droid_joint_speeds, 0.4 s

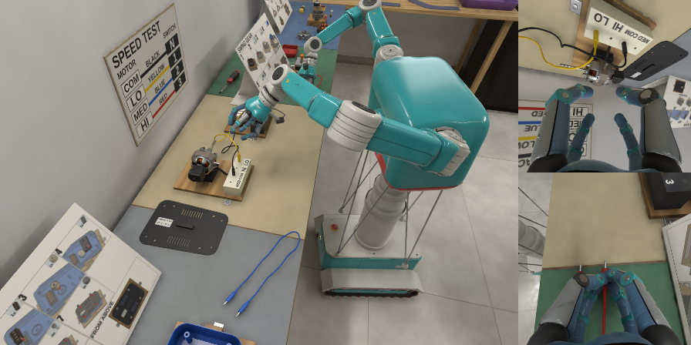R joints 86 109 -99 123 136 -44 66, 370 -349 42, 18 60 -78, 52 -73 -45, 1, tips 0 -2 120, 6 0 122, 0 13 121, -12 0 121. L joints 118 43 -93 89 73 -76 41, 622 119 203, 68 16 -72, -65 59 -48, 47, tips 0 30 123, 30 0 123, 0 -31 123, -30 0 123. Torso joints 306. Base. Camera 529 920 823, 2 -70 -71, -100 -3 -1

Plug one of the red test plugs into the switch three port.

[0.06, 0.07, 0.10, 0.01, 0.01, -0.14, 0.10, 1.00, 0.000, -0.005, 0.005, 0.006, 0.000, 0.007, 0.000, 0.006, 0.006, -0.006, 0.000, 0.005, 0.00, 0.00, 0.00, 0.00, 0.00, 0.00, 0.00, 0.63, 0.000, 0.000, 0.000, 0.000, 0.000, 0.000, 0.000, 0.000, 0.000, 0.000, 0.000, 0.000, 0.000, 0.000, 0.000, 0.000]
